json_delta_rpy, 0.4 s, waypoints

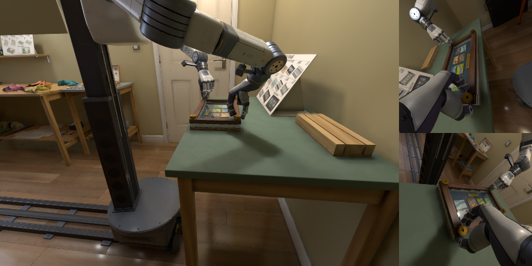R 481 -241 867, 0 1 -100, -50 87 0, 34, tips 15 22 124, 23 71 125, 7 72 126, -10 40 66, -22 39 59. L 383 131 866, -1 0 -100, -26 97 1, 35, tips 15 -22 124, 23 -72 125, 7 -72 125, -10 -40 66, -22 -39 60. Base. Camera 303 -887 1078, 4 92 -40, 100 -6 -3

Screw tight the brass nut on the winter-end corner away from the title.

{"right": {"position": {"x": -0.7, "y": -0.1, "z": -0.6}, "rotation": {"roll": -0.5, "pitch": 0.2, "yaw": 41.4}, "thumb": {"thumb_x": 0.0, "thumb_y": -0.2, "thumb_z": 0.2}, "middle": {"middle_x": 0.0, "middle_y": -0.1, "middle_z": 0.0}, "ring": {"ring_x": -0.1, "ring_y": 0.0, "ring_z": -0.7}, "little": {"little_x": 0.2, "little_y": 0.4, "little_z": 0.0}}, "left": {"position": {"x": 0.2, "y": -0.6, "z": -0.4}, "rotation": {"roll": 0.0, "pitch": -0.8, "yaw": 40.4}, "thumb": {"thumb_x": 0.1, "thumb_y": -0.1, "thumb_z": 0.0}, "index": {"index_x": 0.6, "index_y": 0.1, "index_z": -0.4}, "middle": {"middle_x": 0.0, "middle_y": -0.6, "middle_z": -0.1}, "ring": {"ring_x": -0.1, "ring_y": 0.1, "ring_z": -0.7}, "little": {"little_x": 0.2, "little_y": 0.4, "little_z": -0.4}}, "base": {"forward": 0.1, "left": 0.0, "turn_left": 0.0}}
